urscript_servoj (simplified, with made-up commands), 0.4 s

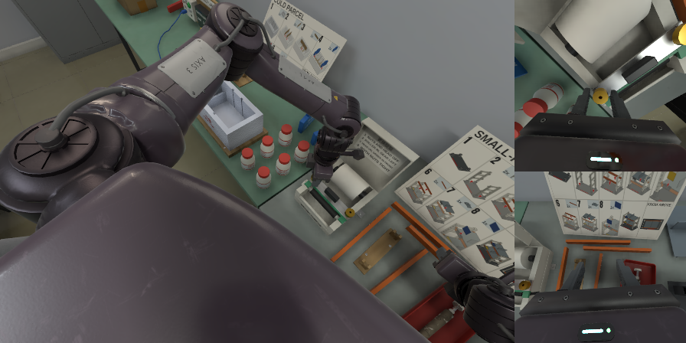R joints 63 73 -98 126 -26 -53 -64, 465 -246 197, 64 -5 -76, -7 -100 0, 59. L joints 84 24 -120 80 -57 0 -89, 497 140 90, 0 0 -100, -83 -55 0, 38. Torso joints 874. Base. Camera 105 43 767, 36 33 -87, 67 -75 0
right: servoj([1.1060, 1.2658, -1.7145, 2.2043, -0.4534, -0.9221, -1.1167])
right: rq_move(118)
left: servoj([1.4592, 0.4142, -2.0994, 1.3905, -0.9907, -0.0077, -1.5521])
left: rq_move(167)
set_torso([0.874])
set_base([0.000, 0.000, 0.0000])

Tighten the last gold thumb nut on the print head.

left: servoj([1.3276, 0.4626, -1.8787, 1.3545, -1.1232, -0.1316, -0.7084])
set_base([0.000, 0.000, -0.0002])
